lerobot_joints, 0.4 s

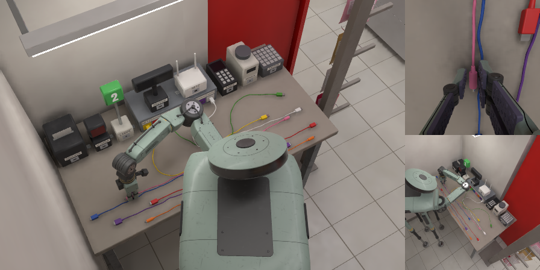R joints -28 102 -78 114 105 -94 25, 240 438 25, -2 3 -100, -87 -49 0, 18. Torso joints 573. Base. Camera -577 99 1771, 54 2 -84, 3 -100 -1
{"j1.pos": -28.4, "j2.pos": 102.3, "j3.pos": -77.9, "j4.pos": 114.4, "j5.pos": 105.4, "j6.pos": -93.6, "j7.pos": 25.4, "grip.pos": 15, "t1.pos": 573.3, "forward.pos": 0.0, "left.pos": 0.0, "turn_left.pos": 0.0}

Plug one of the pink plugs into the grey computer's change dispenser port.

{"j1.pos": -26.7, "j2.pos": 101.2, "j3.pos": -77.5, "j4.pos": 114.7, "j5.pos": 104.0, "j6.pos": -92.7, "j7.pos": 23.4, "grip.pos": 15, "t1.pos": 573.3, "forward.pos": 0.0, "left.pos": 0.0, "turn_left.pos": 0.0}
